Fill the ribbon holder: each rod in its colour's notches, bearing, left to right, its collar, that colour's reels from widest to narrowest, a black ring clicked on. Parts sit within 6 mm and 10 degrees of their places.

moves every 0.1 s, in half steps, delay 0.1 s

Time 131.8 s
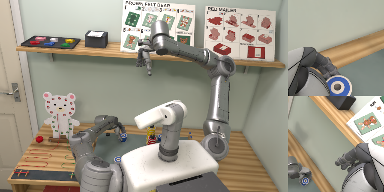C527 R506604528500600500462500593104t509490633i525612635m507613635r489613631e596592512 L480751585547588493484501401049t513482634i525418636m507417635r489456567e436688478

Lt501487498i499505499r500499497
Lt501487498m500506498r500499497
L499494496t501487498r500499497
L499472496t500488498
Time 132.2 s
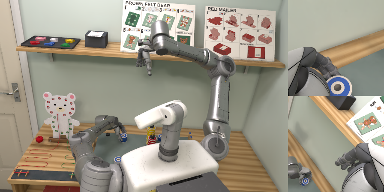C527 R506604528500600500462500593104t509490633i525612635m507613635r489613631e596592512 L480751585547588493484501401048t513482634i526418635m507418636r489455563e436688478

L502444493t500488498r500499498
L514420475500508500500t500488498
L528414455500514500500t500488498r500499499
L542418435500516500500t500488498
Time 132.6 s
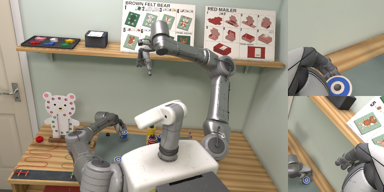C527 R506604528500600500462500593104t509490633i525612635m507613635r489613631e596592512 L481742583546588492483501402048t513482634i525418635m507418635r489454560e431684477

L552428423500516500500t500488498e447468477
L556434417499518498500t500488499e454470479
L557436414497520499500t500488499e463472482
L557438414497520499500t500488499e471476485
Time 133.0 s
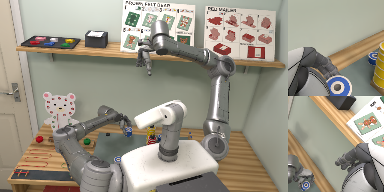C527 R506604528500600500462500593104t509490633i525612635m507613635r489613631e596592512 L490727569545589488472501404048t513482634i525418635m507418635r489454560e419677472

L558438416499522498500t500487498e479476491
L558438416499522498500t500487498e482472492
L560436415497522499500t500488498
L559438414498522501500t500488498
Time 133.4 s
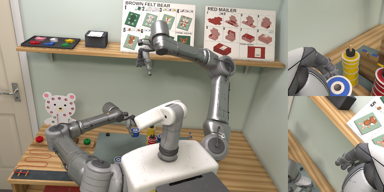C527 R505604528500600500462500593104t509490633i525612635m507613635r489613631e596592512 L502715552543588482459501409048t513482634i525418635m507418635r489454560e413671469

L559438414498522501500t500488498
L558440416499518498500t500488498
L559444414499516498500t500488499
L562458410497518499500t500488499
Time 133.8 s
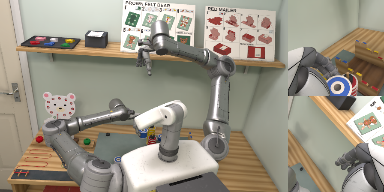C527 R506604528500600500462500593104t509490633i525612635m507613635r489613631e596592512 L513703535540589476447501415048t513482634i525418635m507418635r489454560e411666469

L560474411498518501500t500488499
L553492425499514498500t500488498e509500507
L539504445t500488498
L521506471t500488498
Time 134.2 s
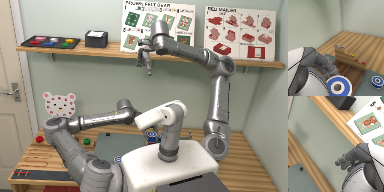C527 R506604528500600500462500593104t509490633i525612635m507613635r489613631e596592512 L525697518537589472438501421048t513482634i525418635m507418635r489454560e412663470

Lt500488498
Lt500488498
L499498496t500488499
L499500496t500488499
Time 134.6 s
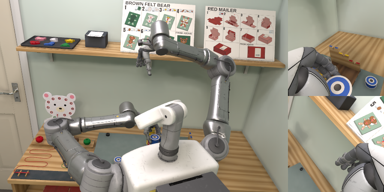C527 R505604528500600500462500593104t509490633i525612635m507613635r489613631e596592512 L527698514537588471437501422048t513482634i525418635m507418635r489454560e413664470

L501510497501500502500t500488499
L502522499503500501500t500487498
L500536500t500488498
L499544498t500488498
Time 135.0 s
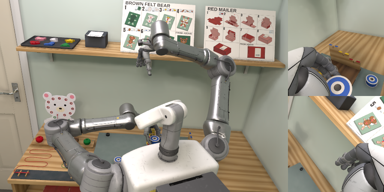C527 R506604528500600500462500593104t509490633i525612635m507613635r489613631e596592512 L527702514537589472437501422048t513482634i525418635m507418635r489454560e413666470

L499550496t500488498i500505499
L501552497t500488498
L501562497t500488499
L501574497t500488499
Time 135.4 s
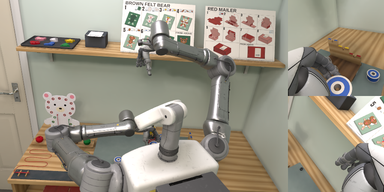C527 R505604528500600500462500593104t509490633i525612635m507613635r489613631e596592512 L527712514537589472437501422048t513482634i526418635m507418635r489454560e413673469

L499582498t500488498
L499584498t500487498
L499584498t500487498e508550488
L499582496t500491499i500504500m500505499e508544488
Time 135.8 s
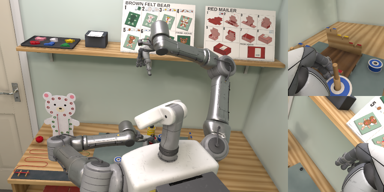C527 R506604528500600500462500593104t509490633i525612635m507613635r489613631e596592512 L527729514537589472437501422048t513482634i526418635m507418635r489454560e414685466

L499568498t500497500i500501500m500502500
L501552497t500501500i500499500m500499500
L501528497
Li500499500m500499500
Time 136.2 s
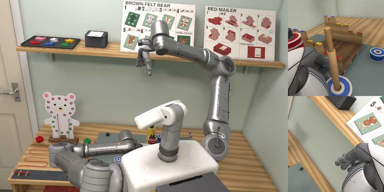C527 R506604528500600500462500593104t509490633i525612635m507613635r489613631e596592512 L527743514537589472437501422051t513484634i526417635m507417635r489454560e416693464

Lt500501500i500499500m500499500
Lt500503500i500497500m500497500
Lt499507500i500494500m500494500r500501503
Lt499505500i500494500m500494500r500501506
L500500500t500502500r500501506
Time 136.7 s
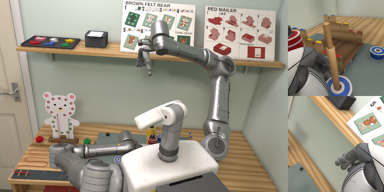C527 R506604528500600500462500593104t509490633i525612635m507613635r489613631e596592512 L527743514537589472437501422061t512489634i526412635m507412635r489454562e416694464

Li499498500r500501506
Lr500501505
Lr500501504
L499498498
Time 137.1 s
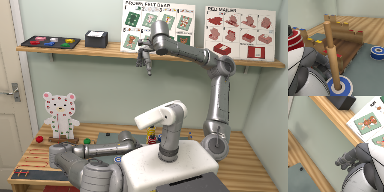C527 R506604528500600500462500593104t509490633i525612635m507613635r489613631e596592512 L527743515537589472437501422064t512489634i525410635m507409635r489456570e416694464

hold
L499484498
L501458497
L499428498499498498500
L497402499496494491500
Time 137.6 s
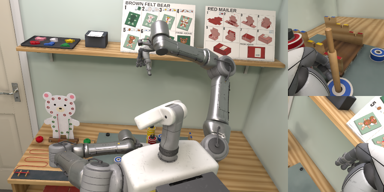C527 R505604528500600500462500593104t509490633i525612635m507613635r489613631e596592512 L527740515537589472437501422064t512489634i525410635m507409635r489456571e416692464

L486396509491490482500t499503500i500496500m500496500
L466408530488488473500t499504500
L449428547485486467500
L440444557485484465500
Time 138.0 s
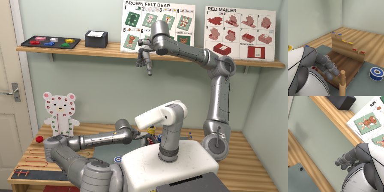C527 R506604528500600500462500593104t509490633i525612635m507613635r489613631e596592512 L525720517548582470443504418069t512491634i525406635m507406635r489456571e411683464

L439454559485482465500
L437460565485482465500
L438470562485484465500
L444486555485484465500
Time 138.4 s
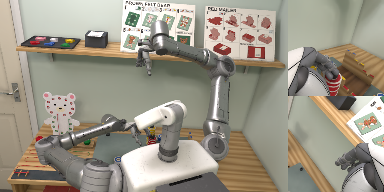C527 R505604528500600500462500593104t509490633i525612635m507613635r489613631e596592512 L513709530570564469454507411071t511493634i525406635m507405635r489456571e405683458

L451506546485482467500
L460526541485482467500
L474546533485484467500
L498564522485484465500
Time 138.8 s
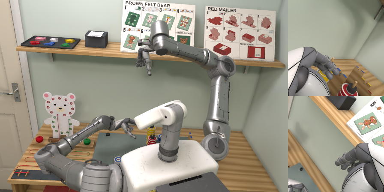C527 R505604528500600500462500593104t509490633i525612635m507613635r489613631e596592512 L503709541586542473467507406071t511493634i525406635m507405635r489456571e407694454

L522578509485482467500e547590478
L548588497485482467500e558594474
L556584490488486473500e561586475
L549568488490490480500e557570481
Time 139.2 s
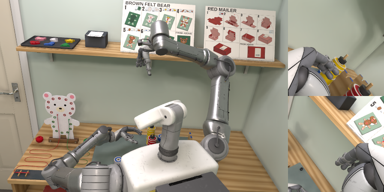C527 R505604528500600500462500593104t509490633i525612635m507613635r489613631e596592512 L506723545596518480479503402072t511493634i525406635m507405635r489456571e416712450

L531540492496494489500e538542488
L515516494
hold
hold
